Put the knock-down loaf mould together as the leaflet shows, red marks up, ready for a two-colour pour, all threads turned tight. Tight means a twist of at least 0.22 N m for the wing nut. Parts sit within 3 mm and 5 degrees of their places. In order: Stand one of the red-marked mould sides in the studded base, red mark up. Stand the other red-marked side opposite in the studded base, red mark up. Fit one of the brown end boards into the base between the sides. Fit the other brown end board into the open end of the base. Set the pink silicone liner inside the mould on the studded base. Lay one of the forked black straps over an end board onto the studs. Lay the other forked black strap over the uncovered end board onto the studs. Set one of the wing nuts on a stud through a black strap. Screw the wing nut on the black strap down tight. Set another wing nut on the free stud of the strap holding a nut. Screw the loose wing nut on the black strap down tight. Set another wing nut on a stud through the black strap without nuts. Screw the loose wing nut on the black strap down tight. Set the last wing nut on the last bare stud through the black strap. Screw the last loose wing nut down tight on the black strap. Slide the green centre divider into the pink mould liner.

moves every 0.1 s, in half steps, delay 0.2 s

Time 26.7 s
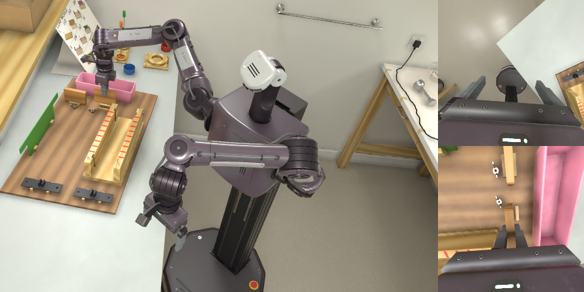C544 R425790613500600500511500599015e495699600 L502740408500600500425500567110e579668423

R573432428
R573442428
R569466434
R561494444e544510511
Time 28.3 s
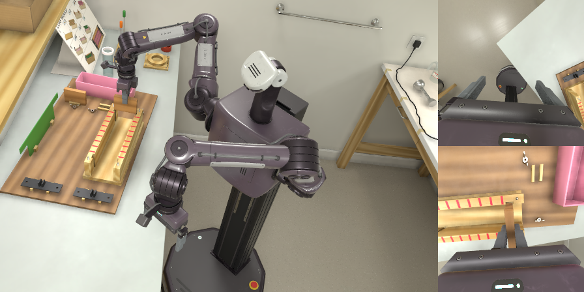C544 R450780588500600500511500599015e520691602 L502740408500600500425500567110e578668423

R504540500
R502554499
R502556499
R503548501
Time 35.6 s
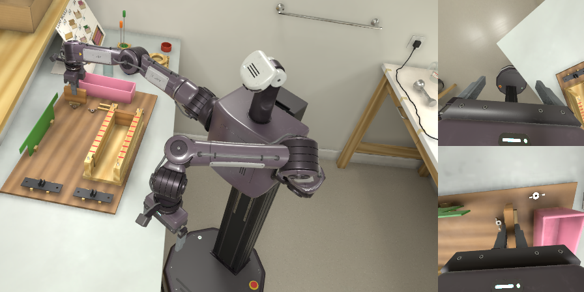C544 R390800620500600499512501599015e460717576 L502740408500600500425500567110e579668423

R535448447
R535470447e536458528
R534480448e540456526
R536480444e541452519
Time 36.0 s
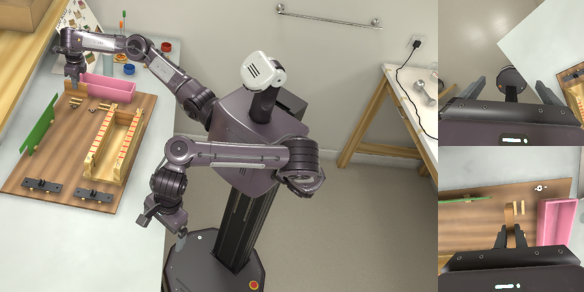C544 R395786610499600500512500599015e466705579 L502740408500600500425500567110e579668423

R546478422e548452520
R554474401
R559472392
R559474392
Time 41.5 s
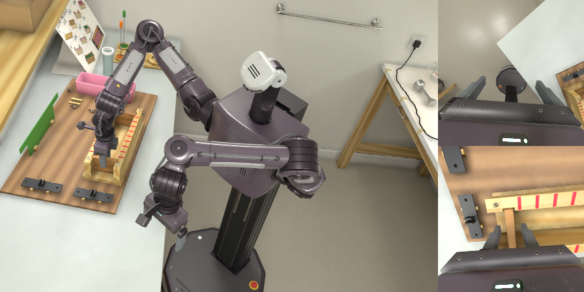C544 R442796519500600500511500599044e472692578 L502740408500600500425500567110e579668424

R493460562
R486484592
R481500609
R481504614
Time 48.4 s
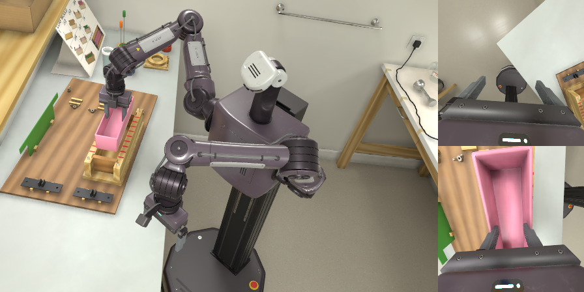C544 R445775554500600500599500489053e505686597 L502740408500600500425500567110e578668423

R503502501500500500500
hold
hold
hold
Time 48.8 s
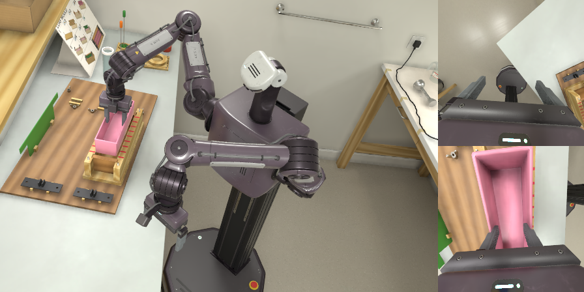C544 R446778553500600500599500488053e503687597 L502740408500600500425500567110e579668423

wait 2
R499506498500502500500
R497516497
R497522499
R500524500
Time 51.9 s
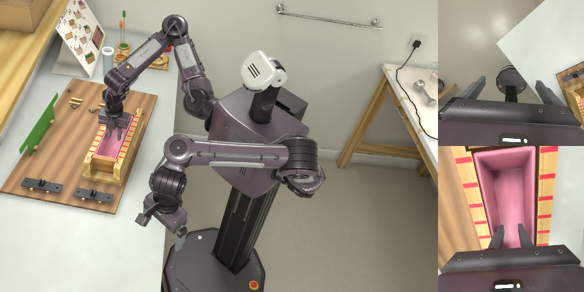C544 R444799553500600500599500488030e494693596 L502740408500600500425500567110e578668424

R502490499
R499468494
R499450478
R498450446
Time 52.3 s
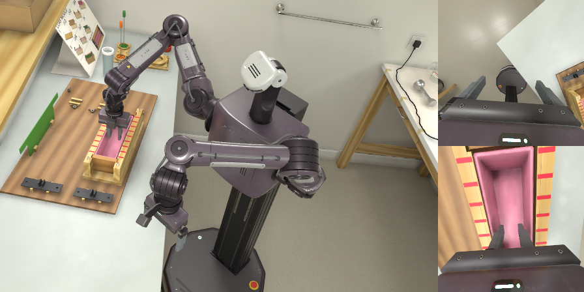C544 R444797553500600500599500488030e494693596 L502740408500600500425500567110e579668423

R493460416e445508474
R488480396e423498451
R487498392e414518449
R490504408
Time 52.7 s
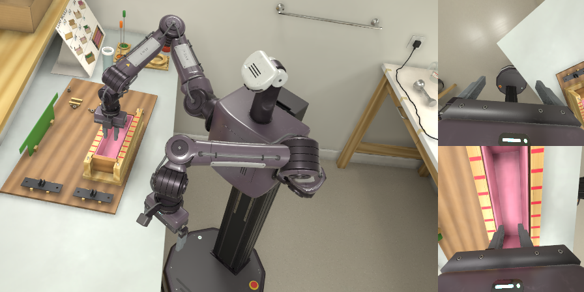C544 R442787536500600500599500488030e485692591 L502740408500600500425500567110e578668423

R492500429
R496498438e447536465
R495502441e458500451
R495504439e470462437
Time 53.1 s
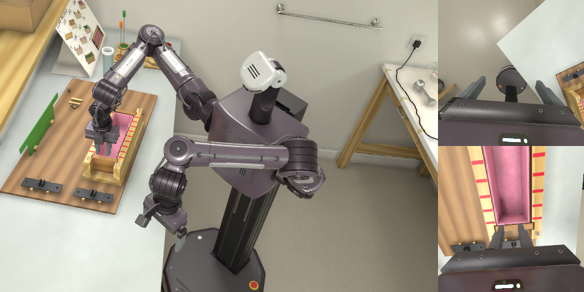C544 R440788519500600501599500487030e473700584 L502740408500600500425500567110e579668424

R495504434e478444427
R494508433e478452422
R493524424e472470412
R491540416
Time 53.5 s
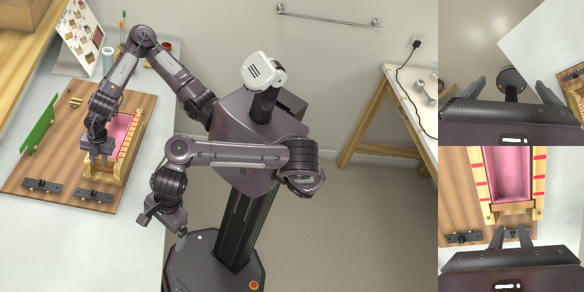C544 R438790506500600501599500487030e466694571 L502740408500600500425500567110e579668424

R496548436
R499546468
R500530491
R503514501
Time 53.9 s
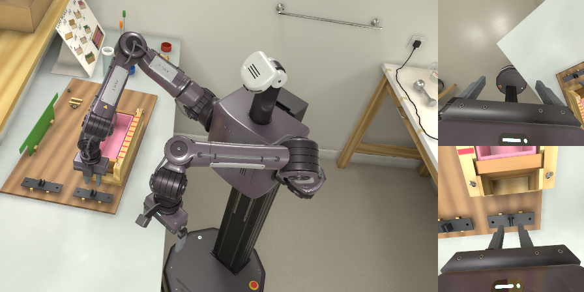C544 R436799490501600501599500487030e459690552 L502740407500600500425500567110e579668424

hold
hold
hold
R502498499
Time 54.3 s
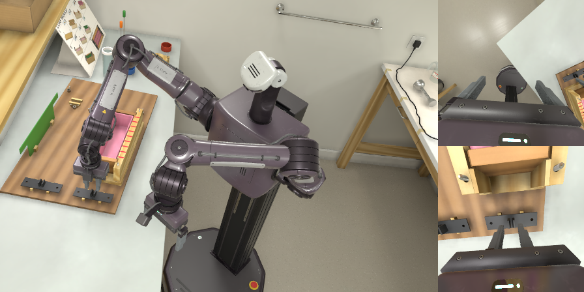C544 R436802490500600500599500488030e458692550 L502740408500600500425500567110e579668424

hold
R504510500
R504522500498498501500
R504526500
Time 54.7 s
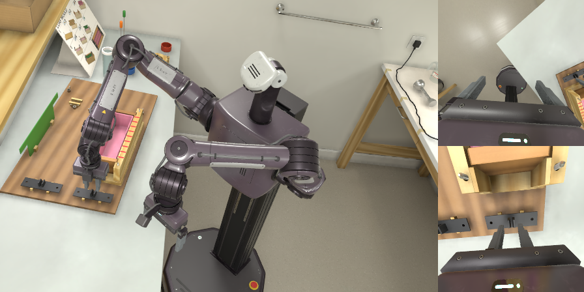C544 R436802490500600500599500488030e458692550 L502740408500600500425500567110e579668423

R503526501
R502522499
R502518499
R504510500
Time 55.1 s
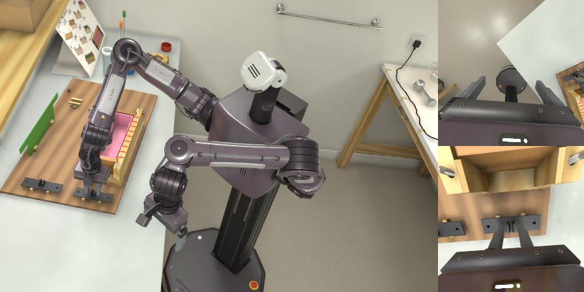C544 R436809490500600500599500488030e457695548 L502740408500600500425500567110e579668424

hold
hold
hold
R503498501500500500470
hold
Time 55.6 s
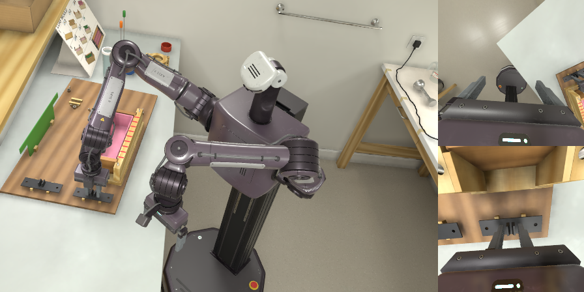C544 R436811489500600499599500488030e456696547 L502740408500600500425500567110e579668423

hold
hold
hold
hold
R503488503
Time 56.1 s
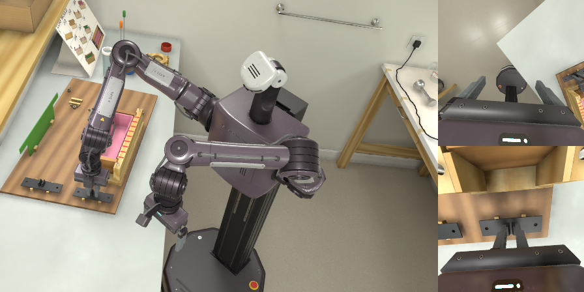C544 R436811489500600499599500488017e456696547 L502740408500600500425500567110e579668424

R503464507
R507438521
R512418541
R515410557
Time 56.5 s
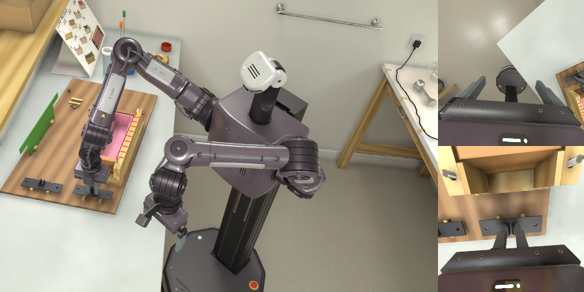C544 R436806491500600499599500488017e457695549 L502740408500600500425500567110e579668424

R515408568
R514420570503500501500e545484567
R514440566e547472547
R512466552e536480532
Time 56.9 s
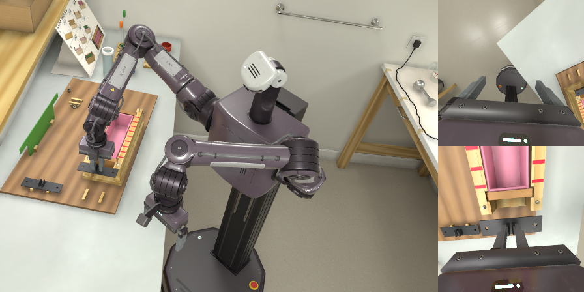C544 R439787503500600498599500489017e465692567 L502740408500600500425500567110e579668423

R508498533
R506518517
R503516507
R503508503
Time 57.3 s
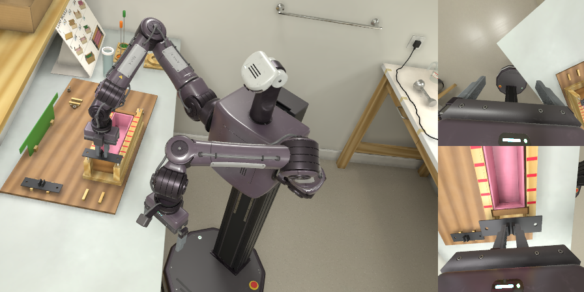C544 R441783513500600500599500489017e472690577 L502740408500600500425500567110e579668424

hold
R504498500
hold
hold
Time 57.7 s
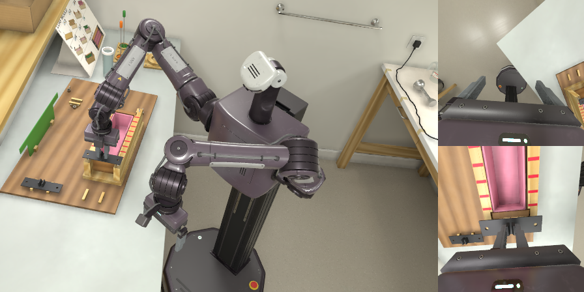C544 R441784513500600500599500489017e472690577 L502740408500600500425500567110e579668424

R503500501
R503504501
R503508501497500499500
R504510500
R504508500
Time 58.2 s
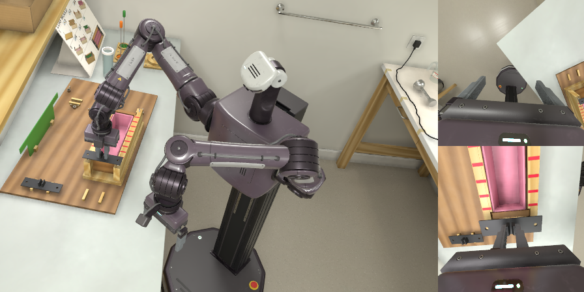C544 R441785513500600500599500489017e472690577 L502740408500600500425500567110e579668424

R503508501
R503510501498500501500
R504510500
R504508500
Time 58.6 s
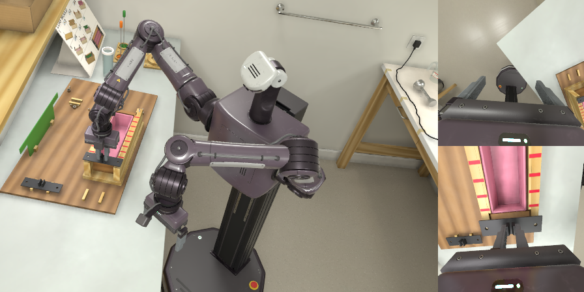C544 R441787513500600499599500489017e471692577 L502740408500600500425500567110e579668424

R503508503
hold
hold
R503498501500500500513
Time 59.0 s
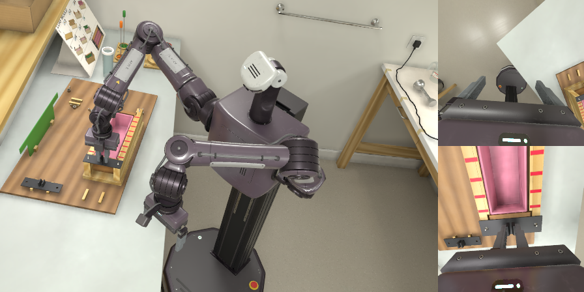C544 R441790513500600498599500489017e471693578 L502740408500600500425500567110e579668424

hold
hold
hold
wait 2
R504496500
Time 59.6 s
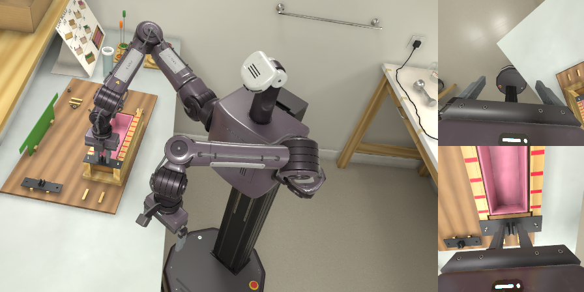C544 R441790513500600498599500489030e471693578 L502740408500600500425500567110e579668424

R504476498
R500454500
R485452496
R466464487
R440492479
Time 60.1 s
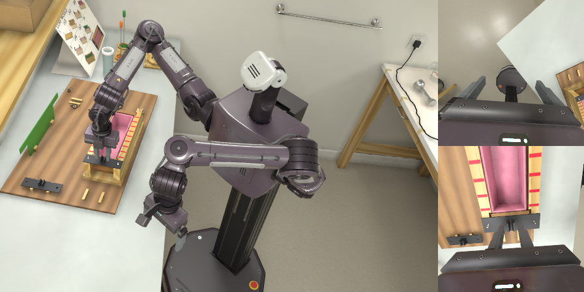C544 R441785513500600498599500489030e472692578 L502740408500600500425500567110e579668424

R417520471503500501500e461486423
R404534466e457490408
R400534463
R401534465
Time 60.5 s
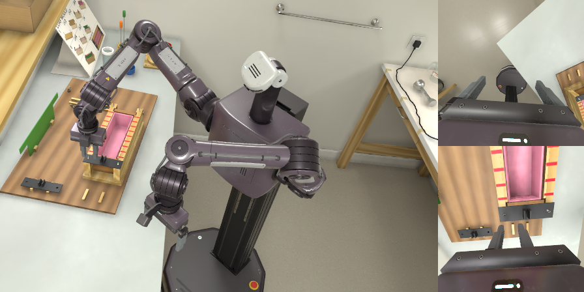C544 R428783509500600499599500488030e467688568 L502740408500600500425500567110e578668424

R401534465
R404534466501500502500
R409536468
R435538477
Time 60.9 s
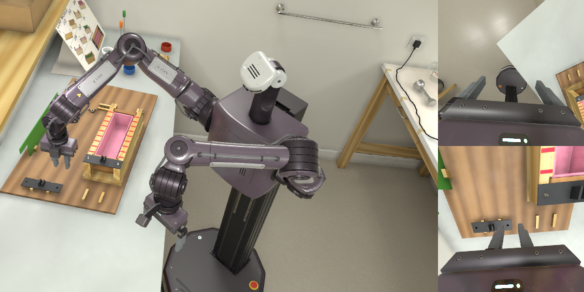C544 R405792501501600500599499488030e458691547 L502740408500600500425500567110e579668424

R466536487
R488524497
R498510501
hold
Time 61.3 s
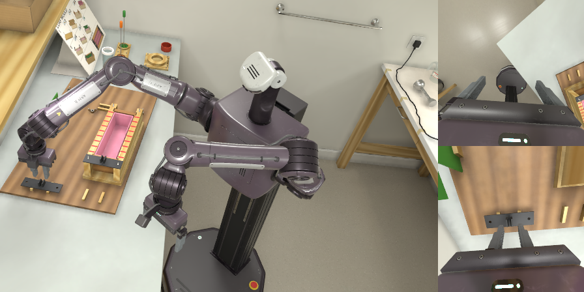C544 R389801495501600500599499489030e453700531 L502740407500600500425500567110e579668424

R503498501
hold
hold
R504510500
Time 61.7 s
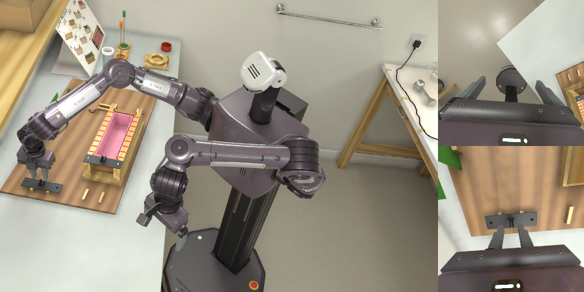C544 R389802495500600500599500488030e453701530 L502740408500600500425500567110e579668424

R505522502
R505526502
R504524500
R504522500
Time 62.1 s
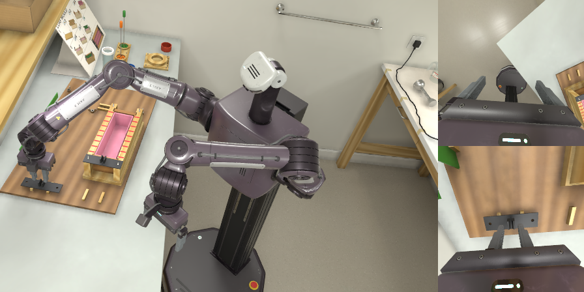C544 R389805495500600500599500488030e453703530 L502740408500600500425500567110e579668424

R503518501
R503510501
hold
hold
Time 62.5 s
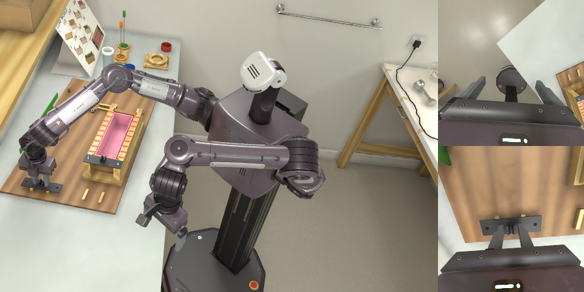C544 R389811495500600500599500488030e452706530 L502740408500600500425500567110e579668424

hold
hold
R504496500
hold
R504496500
hold
hold
R503496501500500500470
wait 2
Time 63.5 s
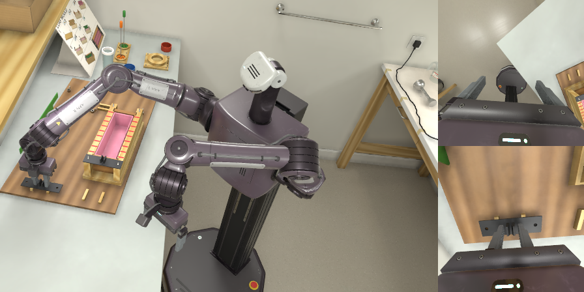C544 R389811495500600500599500488030e452706530 L502740408500600500425500567110e579668424

hold
hold
hold
R504494500
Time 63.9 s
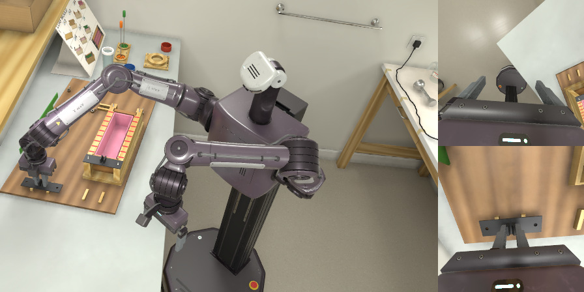C544 R389811495500600500599500488017e452706530 L502740408500600500425500567110e579668424

R506472504
R509446511
R522422530
R535412554
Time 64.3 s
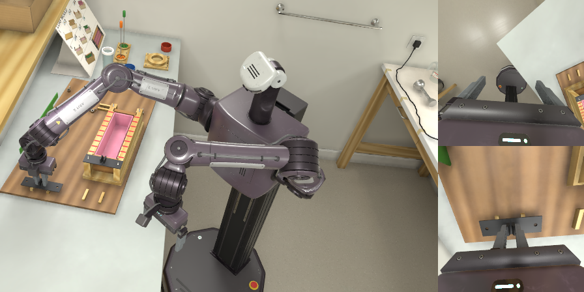C544 R389809495500600500599500488017e452704530 L502740408500600500425500567110e579668424

R550424576
R558444590
R561460598
R564472599e541486598
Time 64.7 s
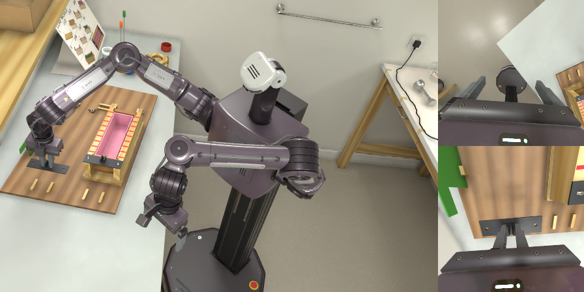C544 R396792506499600500599501488017e457692545 L502740408500600500425500567110e579668424

R565480596e552478582
R565480596e561472569
R566478600e569474566
R567478601e574472559
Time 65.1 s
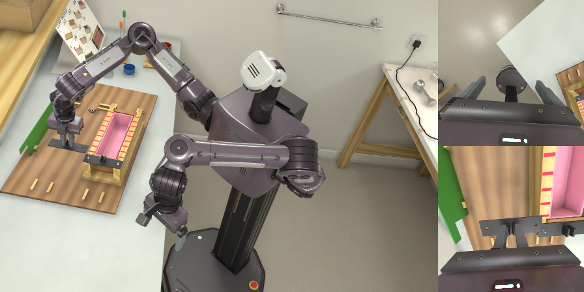C544 R409785527500600499599500489017e468688568 L502740408500600500425500567110e579668423

R566478604e579476554
R567478606e582478547
R566480604e584480537
R565478602e581502545
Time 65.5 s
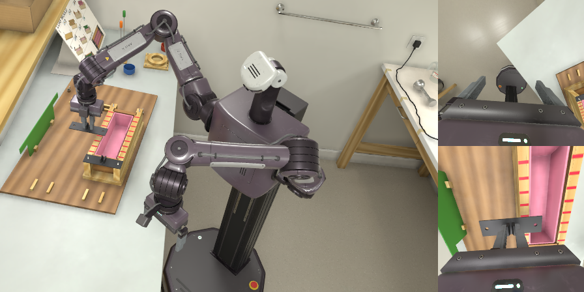C544 R423781549499600499599500489017e486682583 L502740408500600500425500567110e579668423

R566480600e581524554
R566484600e581524543
R565498600e575520530
R560512594e564524526
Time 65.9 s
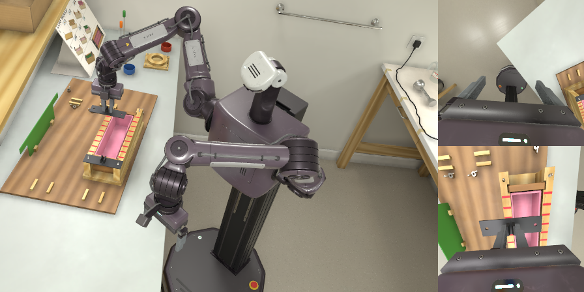C544 R437777572500600499599500488017e506682594 L502740408500600500425500567110e578668424

R543526566e538526522
R525536537e513520514
R511530515
R503516503
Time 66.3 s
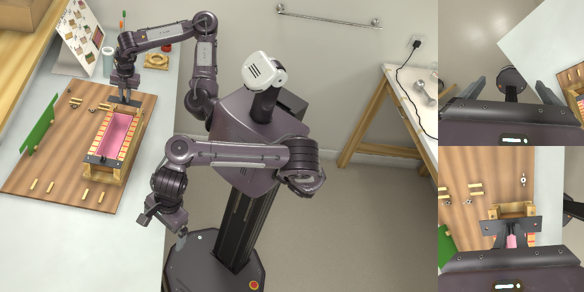C544 R449779591500600499599500489017e521687600 L502740408500600500425500567110e578668424

R502504499
hold
hold
hold
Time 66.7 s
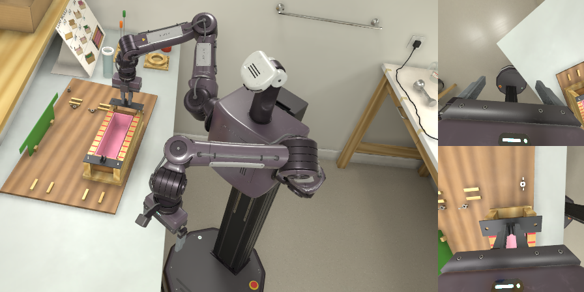C544 R450784593500600500599500489017e521689601 L502740408500600500425500567110e578668423

hold
hold
hold
R502500499
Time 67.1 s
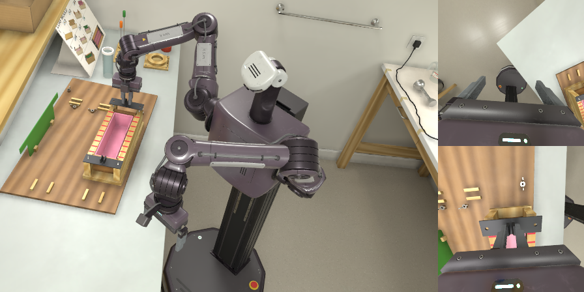C544 R450784593500600500599500488017e521689601 L502740408500600500425500567110e578668424

hold
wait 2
R503502501
R503506501
R503508501498500501500
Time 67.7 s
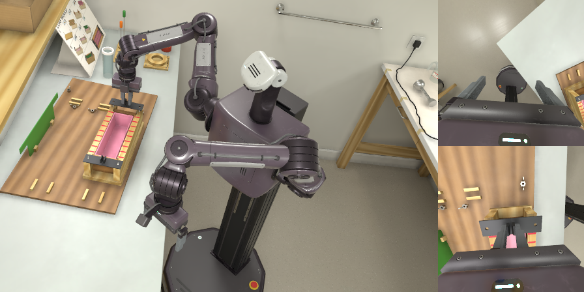C544 R450784593500600500599500488017e520689601 L502740408500600500425500567110e578668423

R502510499
R502510499
R503508501
R503508501
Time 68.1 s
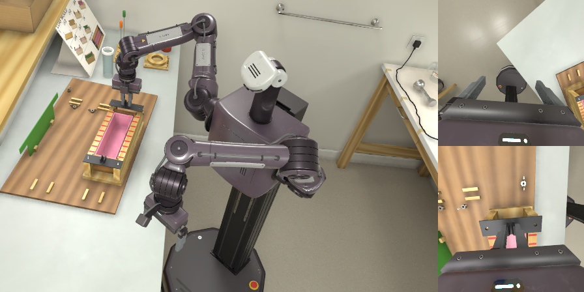C544 R450787593500600499599500488017e520690602 L502740408500600500425500567110e578668423

R503510501
R503510501
R503506501
hold
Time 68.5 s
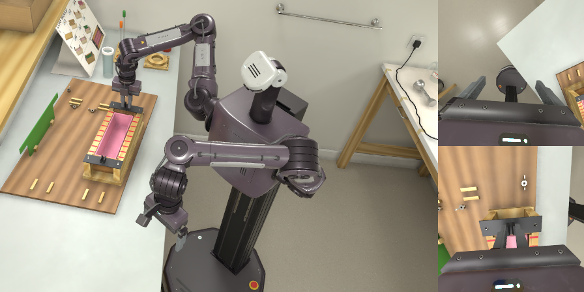C544 R450789593500600499599500488017e519691602 L502740408500600500425500567110e578668423

hold
R504498498500500500515
hold
hold
hold
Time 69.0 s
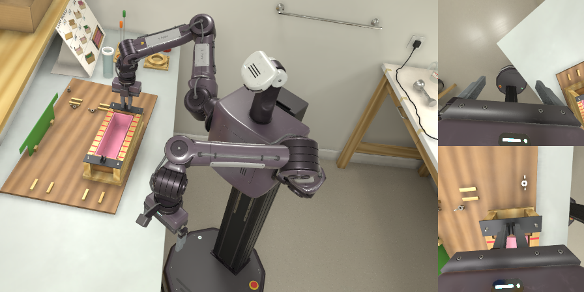C544 R450790593500600499599500488017e519691602 L502740408500600500425500567110e578668423

hold
hold
R503494501
R503474501
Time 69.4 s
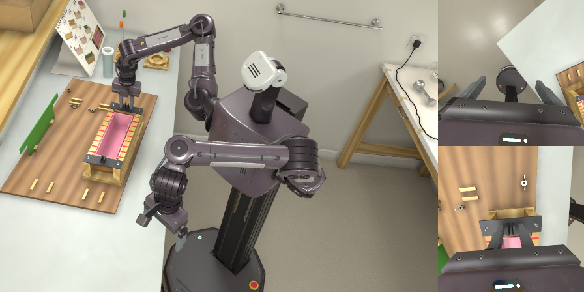C544 R450790593500600499599500488032e519691602 L502740408500600500425500567110e578668424

R499456503500496500500
R487454506500482500500
R474468510500464500500
R455498518500440500500
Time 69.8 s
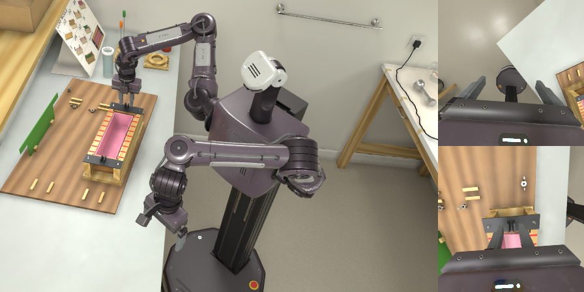C544 R450785593500600499599500490032e520689601 L502740408500600500425500567110e578668423

R436524524499420503500
R425536529499410503500
R424536530501404502500
R424538530501402502500
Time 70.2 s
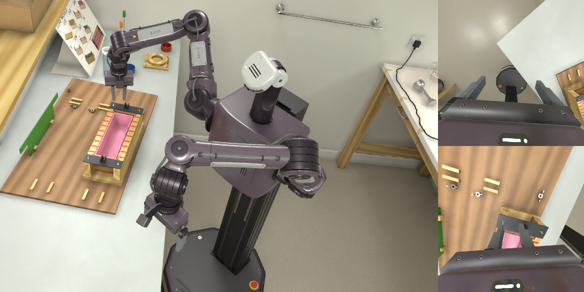C544 R439784597500600499594500533032e510686598 L502740408500600500425500567110e578668424

R425542529501402502500
R429550527501406502500
R434554525501416502500
R457550517502444504500
